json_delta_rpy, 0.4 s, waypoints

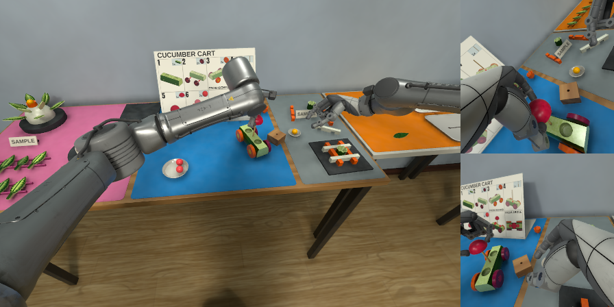R 693 -345 137, 0 71 -71, 100 0 0, 17, tips 15 28 134, 17 74 135, 7 47 81, -11 44 71. L 728 -158 125, -1 -7 -100, -90 44 -2, 27, tips 14 -19 123, 17 -78 124, 7 -47 74, -11 -44 66. Base. Camera 138 -11 556, 71 -6 -71, -9 -100 0

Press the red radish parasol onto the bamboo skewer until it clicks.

{"right": {"thumb": {"thumb_x": 0.5, "thumb_y": -0.1, "thumb_z": 0.0}, "index": {"index_x": -0.1, "index_y": 0.2, "index_z": 0.0}, "ring": {"ring_x": 0.0, "ring_y": 0.0, "ring_z": 0.1}}, "left": {"position": {"x": 3.8, "y": 5.0, "z": 2.2}, "grip": 0.23, "thumb": {"thumb_x": -0.2, "thumb_y": -2.7, "thumb_z": -0.2}, "index": {"index_x": -0.1, "index_y": 2.3, "index_z": -0.7}, "middle": {"middle_x": 0.0, "middle_y": 0.0, "middle_z": 0.5}, "ring": {"ring_x": 0.0, "ring_y": 0.5, "ring_z": 0.4}}, "base": {"forward": 0.0, "left": -0.1, "turn_left": 0.0}}
